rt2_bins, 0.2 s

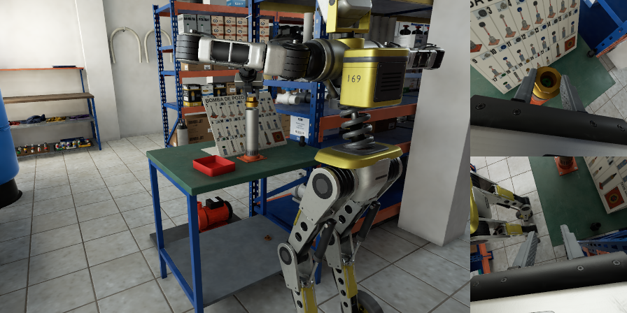R 298 -258 294, 5 57 -82, 100 -9 0, 40. L 441 92 284, 51 -48 -71, -69 -73 0, 39. Base. Camera -651 853 426, 81 -50 -30, -53 -85 -2

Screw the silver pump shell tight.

0 128 128 128 128 128 128 163 128 128 125 128 128 128 176 128 128 128
